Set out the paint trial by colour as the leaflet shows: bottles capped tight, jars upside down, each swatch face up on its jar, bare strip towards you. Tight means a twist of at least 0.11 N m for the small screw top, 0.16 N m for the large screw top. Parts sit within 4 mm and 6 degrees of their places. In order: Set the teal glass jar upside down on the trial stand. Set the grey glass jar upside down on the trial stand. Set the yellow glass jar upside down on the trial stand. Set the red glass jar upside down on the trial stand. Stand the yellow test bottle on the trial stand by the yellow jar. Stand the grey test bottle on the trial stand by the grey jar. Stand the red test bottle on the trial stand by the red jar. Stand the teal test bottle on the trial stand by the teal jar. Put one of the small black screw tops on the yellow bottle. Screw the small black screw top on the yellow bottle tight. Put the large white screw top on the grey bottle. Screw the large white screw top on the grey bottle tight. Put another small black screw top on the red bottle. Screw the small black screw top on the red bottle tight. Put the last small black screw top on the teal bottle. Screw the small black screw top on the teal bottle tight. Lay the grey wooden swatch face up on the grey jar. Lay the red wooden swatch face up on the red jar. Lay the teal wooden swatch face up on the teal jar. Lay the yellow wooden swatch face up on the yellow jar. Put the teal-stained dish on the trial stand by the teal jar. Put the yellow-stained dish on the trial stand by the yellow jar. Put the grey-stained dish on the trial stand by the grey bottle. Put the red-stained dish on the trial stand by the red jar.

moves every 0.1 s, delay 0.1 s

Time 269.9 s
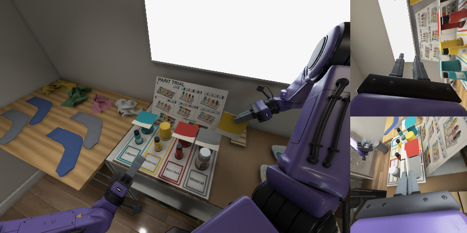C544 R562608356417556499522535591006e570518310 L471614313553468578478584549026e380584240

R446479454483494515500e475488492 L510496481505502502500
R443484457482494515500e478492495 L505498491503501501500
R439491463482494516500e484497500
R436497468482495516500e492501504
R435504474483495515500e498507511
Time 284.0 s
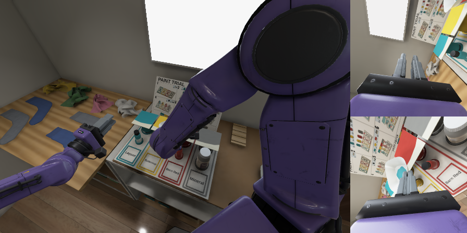C544 R494622347507574567539560430002e530510293 L437594347536500593501600500018e376562230

R442500497500474500500
R441500497500474500500
R441499496500475500500e494510516
R442499497500475501500
R443501497500475501500
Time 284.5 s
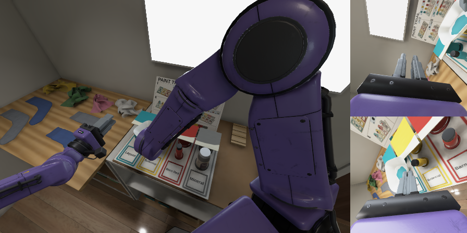C544 R470623345482574565562560449002e527514298 L437594347536500593501600500018e376562230

R445509497500475501500
R449521496500477501500
R463540497500484500500
R479553499500491500500e476541533
R493545501e483533526
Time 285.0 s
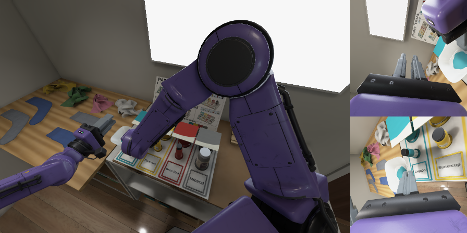C544 R450631343463574556574560470002e518524307 L437594347536500593501600500018e376562230

R499526501500499501500e493520517
Re499507506
L501499499
R501500500
hold
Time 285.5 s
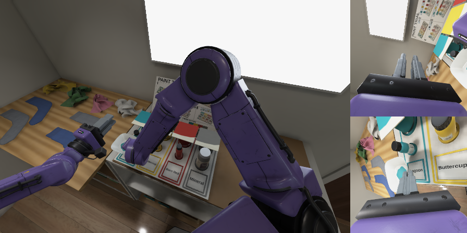C544 R448640343462574555575560471002e516529311 L437594347536500593501600500018e376562230

hold
hold
R502500501
R502500501
hold
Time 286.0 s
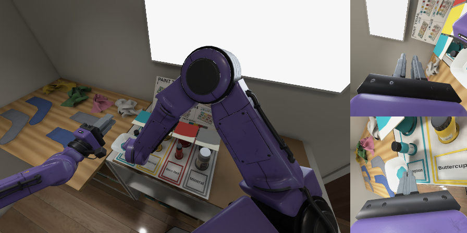C544 R449640343462574555575560471002e517529312 L437594347536500593501600500018e376562230

hold
hold
hold
R500520500
R500538500
R500547500
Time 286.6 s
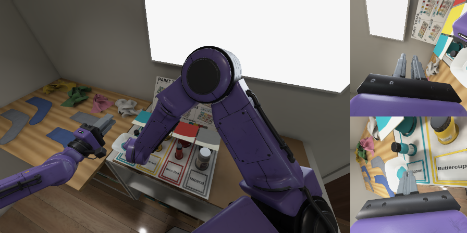C544 R449643343462574555575560471002e515533314 L437594347536500593501600500018e376562230

R500539500
R500523499
R501510499
hold
hold
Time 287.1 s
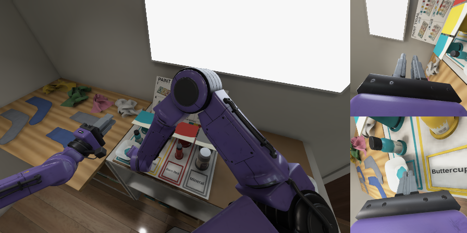C544 R449655343462574555574560471002e511541317 L437594347536500593501600500018e376562230

hold
hold
hold
R500499499
hold
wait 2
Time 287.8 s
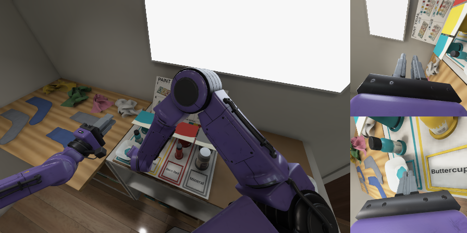C544 R449655343462574555574560471002e511541317 L437594347536500593501600500018e376562230

R500505499
R500510498499500499500
R500514498
R500513500
R500509500
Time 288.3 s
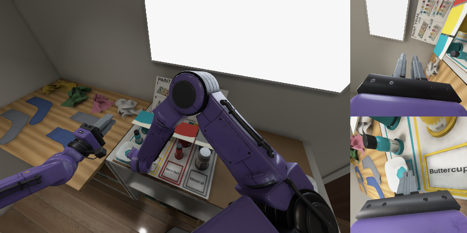C544 R449659343463575555575559470002e510544318 L437594347536500593501600500018e376562230

hold
hold
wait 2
R500501499500500500514
hold
hold
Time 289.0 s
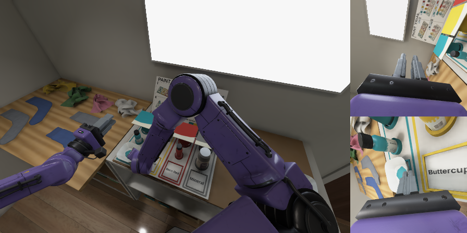C544 R449660343462575555575559471016e510545318 L437594347536500593501600500018e376562230

hold
R504495499
R510486496
R515474495
R517464496500502500500
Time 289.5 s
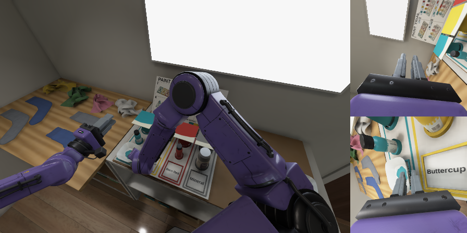C544 R452656342462575555575559471016e512541317 L437594347536500593501600500018e376562229

R520461501501507501500
R526466506501514503500
R531472510502520505500
R534477513503523506500
R535478514503524506500
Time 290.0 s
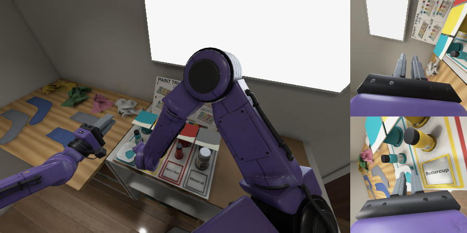C544 R462642344470572563565563458016e519529314 L437594347536500593501600500018e376562230

R536479514503525505500
R536479513503525505500
R537479513503525505500e510485491
R537480513503524506500
R537480513503524506500
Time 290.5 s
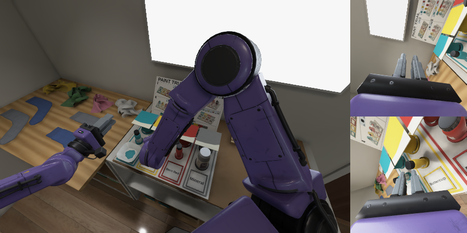C544 R477634350489568573542570442016e524523310 L437594347536500593501600500018e376562230

R537480513503524506500
R536480512503525505500
R536480511503525505500
R536481509503524505500e511489490
R537482508503524506500e512490491
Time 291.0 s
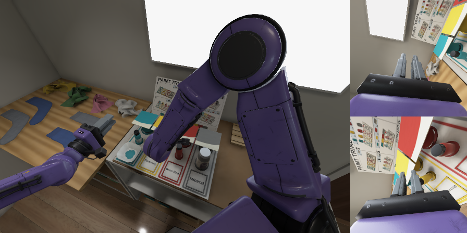C544 R492626355509564576514575435016e528517305 L437594347536500593501600500018e376562230

R538484508503524506500e512491492
R538486507503524506500e509491492
R537487505503524506500e509492492
R538489503503524506500e509493493
R538490502503525506500
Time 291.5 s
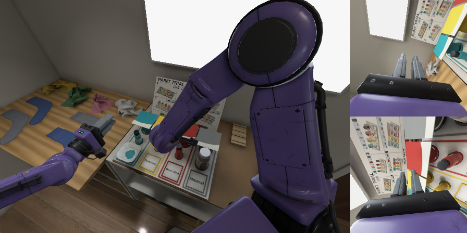C544 R508620358529563572484577438016e533513302 L437594347536500593501600500018e376562230

R539492501502525506500
R539493500502525506500
R538494499502524506503
R538495498503524506500e511496497
R538495498503524506500
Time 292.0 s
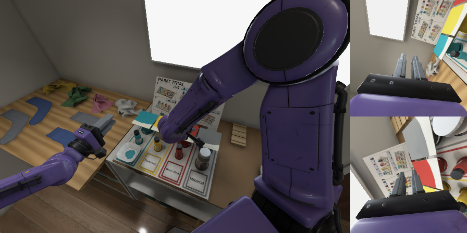C544 R524617358547565560457576451019e537511299 L437594347536500593501600500018e376562230

R539496498503524507500
R539496498503524507500
R538497497502524506500
R537497496502524506500e514497500
R537498495502524506500e515498501
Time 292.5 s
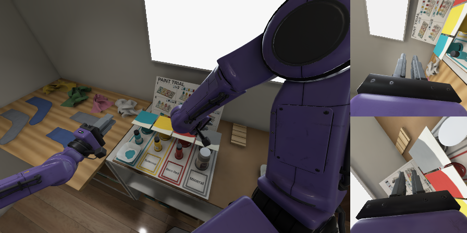C544 R540615357559568544437573473019e542509298 L437594347536500593501600500018e376562230

R537499495502524506500e517498501
R536500494502524506500e515499501
R535501493502524506500e515500502
R535502493502525506500e515501502
R534503492501525506500e515501503
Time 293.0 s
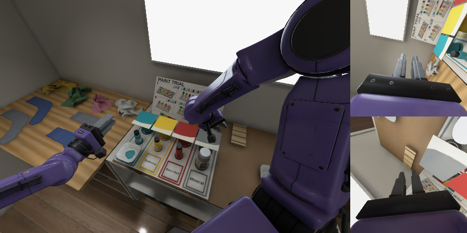C544 R555615355564573525425566499019e549509299 L437594347536500593501600500018e376562230

R534505492501525506500e516502504
R533506491500524506500e516502504
R533507490500524506500e517503505
R532507490500524506500e518504505
R532508489500524505500e519504505
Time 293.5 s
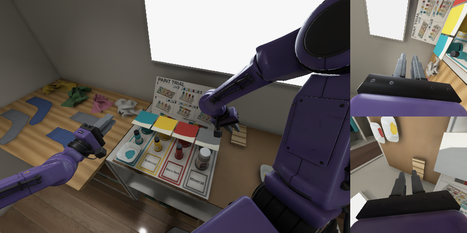C544 R569618351562578502424559527019e556510301 L437594347536500593501600500018e376562230

R532509489500524505500
R531509489500524505500
R525508491500520505500
R515505495
R506502497500505501500
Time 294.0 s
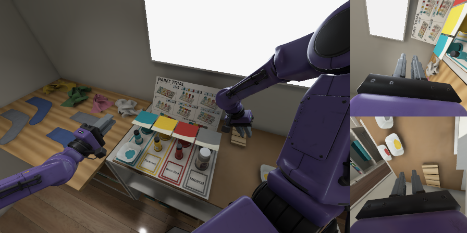C544 R581621347554583484432554549019e563512303 L437594347536500593501600500018e376562230

hold
R500499500
hold
R502501500500501500500
R510504496500508502500
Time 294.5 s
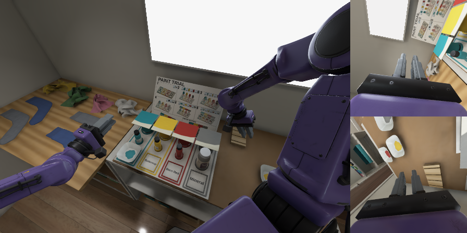C544 R581621347554583483432554550019e563512303 L437594347536500593501600500018e376562230

R519508493500516504500e503504506
R526512490499522505500e499506510
R529514490499524506500e501508513
R528516490498524506500e510512514
R528517490498524506500e520514514
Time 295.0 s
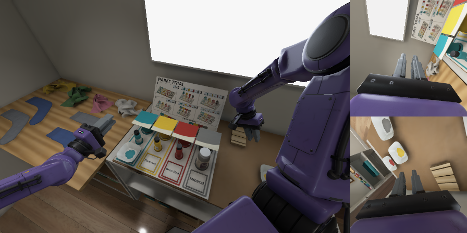C544 R591626344541585469445551566019e565515307 L437594347536500593501600500018e376562230

R528519489497524505500e526518514
R527521489497524505500
R526522489497524505500
R525524490497524505500
R525525490496524506500
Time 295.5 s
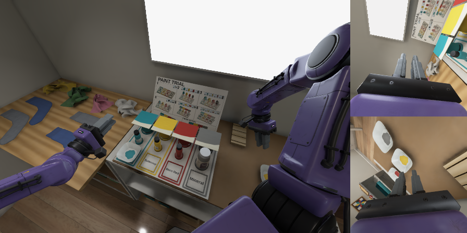C544 R602635340521586454467551580019e576523313 L437594347536500593501600500018e376562230

R525526490496524506500
R525526490495523506500e533532509
R525526490495523505500e534534506
R525526490495523505500e533536504
R524526491496523505500
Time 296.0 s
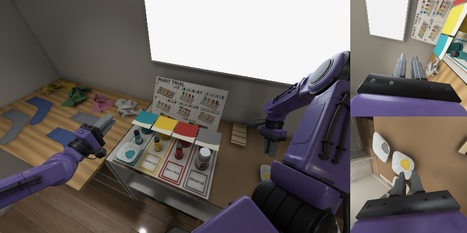C544 R612646336496583445491555583019e589537317 L437594347536500593501600500018e376562230

R522524492496521505500
R518520493498515506500
R512513496502493516500
R506506498509469527500e515511493
R501502500514451535500e508504495
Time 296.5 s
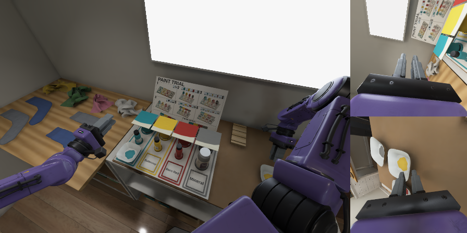C544 R619653333478580444487555583019e599548316 L437594347536500593500600500018e376562229

R500500500516444538500e501499499
R499500500516443539500e499500501
R500499500516442540500e499499500
R500499500516442540500e499499500
R500499500517442540500e499499500
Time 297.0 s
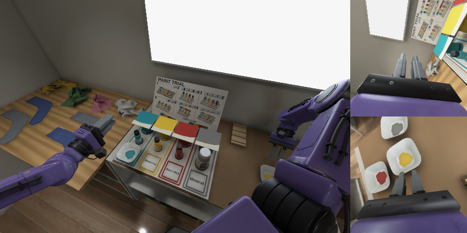C544 R619653333478580444411507545019e600548315 L437594347536500593501600500018e376562230

R500500500516442540500e500500499
R500500500516442540500e501500499
R500500500516442540500e500500500
R500500500516442540500e500499499
R500500500517442540500e500499500
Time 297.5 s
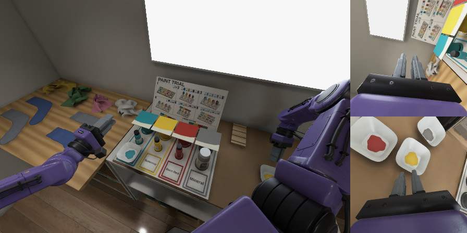C544 R619653334478580444421452462019e600548315 L437594347536500593501600500018e376562230

R500500499516445538500e498499501
R500500499511461527500
R500500499506478514500 L500500500
hold
hold
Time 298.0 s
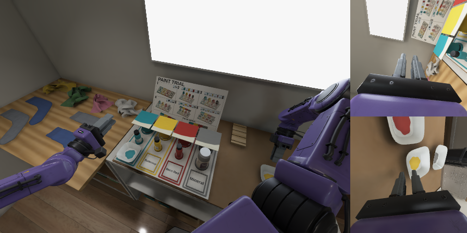C544 R619653333479580444471441425019e599548315 L437594347536500593501600500018e376562230

hold
hold
R498505496
R497511492
R495518487
R495521486
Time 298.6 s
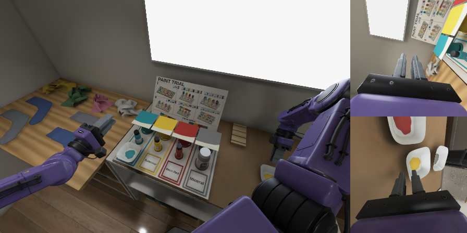C544 R618656331479580444471441425019e600549315 L437594347536500593501600500018e376562230

R494520486
R495516489
R497510493
R498505496
hold
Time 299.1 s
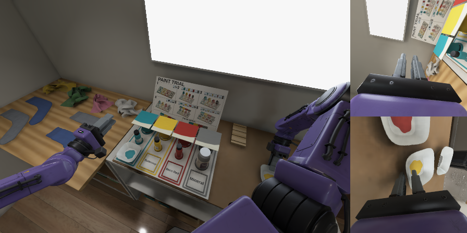C544 R617662327479580444471441425019e601551315 L437594347536500593501600500018e376562230

hold
hold
R500499500500500500481
hold
hold
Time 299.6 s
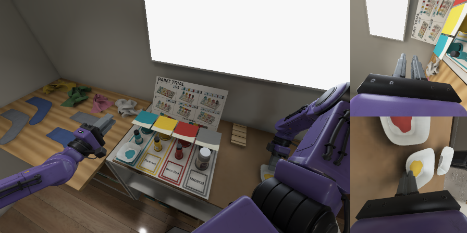C544 R617662327479580444471441425002e601550315 L437594347536500593501600500018e376562230

R500500500
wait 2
R500487500
R499472500500501500500
R492454501500505500500e476463501
R483444500500510501500e464456504
R473437500499515501500e455452503
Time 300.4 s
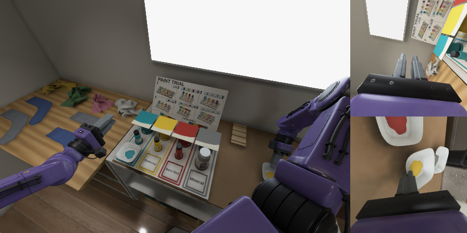C544 R615653327478581445468441426002e594541315 L437594347536500593500600500018e376562230

R466436501499518501500e453453498
R458440502499520501500e450457495
R450447502500521501500e451460491
R440460502500522501500e448467492
R432472503499522501500e453472489
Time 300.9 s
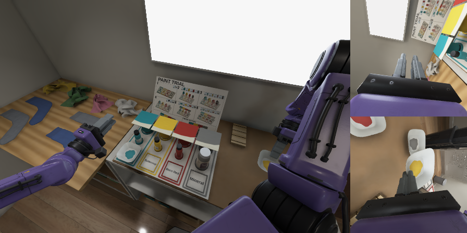C544 R600628328464581453450441436002e574522313 L437594347536500593501600500018e376562230

R426485503499521501500e459477488
R424493503499520501500e466480484
R424498502500520501500e470482483
R424500502500520501500e465485484
R424500502500520501500e461488485
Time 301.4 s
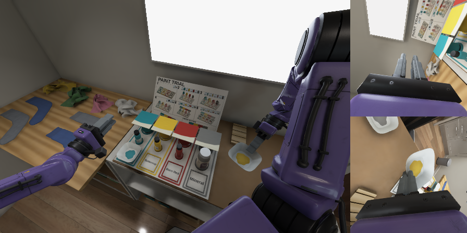C544 R570623328452581466434441453002e558514307 L437594347536500593501600500018e376562230

R424500503500519501500e462489483
R424500503500519501500e468489480
R425500503500519501500e475489477
R425500502500520501500e478489475
R426500502500520501500e480491475
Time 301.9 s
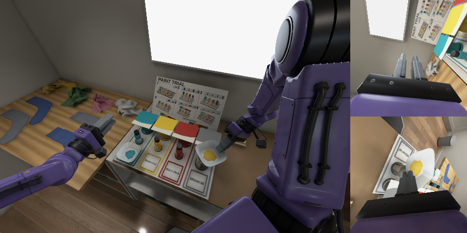C544 R539623329445581480424441473002e544509298 L437594347536500593501600500018e376562230

R425500503500520501500e481492476
R425500503500520501500e483494478
R425502503500520501500e483497482
R427506503500520501500e483500488
R430516503500521501500
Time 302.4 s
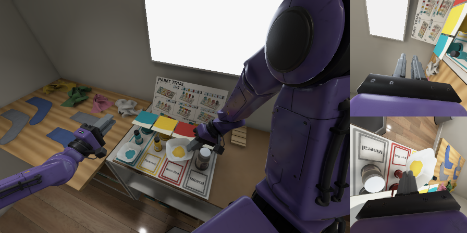C544 R508624331441581497419441495002e536507289 L437594347536500593501600500018e376562230

R435528503500521501500
R444542503500521501500
R454553502499521501500
R464558502499519501500
R472557500500516500500e449544526
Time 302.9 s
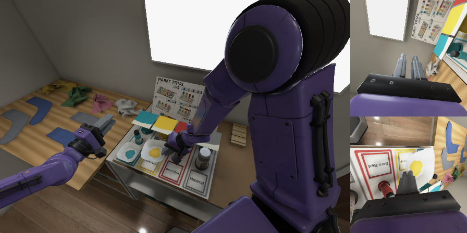C544 R484638332442580514422441519002e523516300 L437594347536500593501600500018e376562230

R481549500501511500500e460540521
R489538499501507500500
R495523499
R498511499
hold
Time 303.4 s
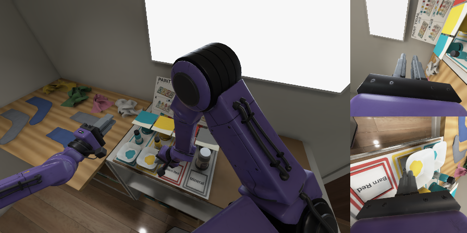C544 R477655332445580522425440529002e511529305 L437594347536500593501600500018e376562230

hold
R500500500
hold
R501503501
R501508500499500500500
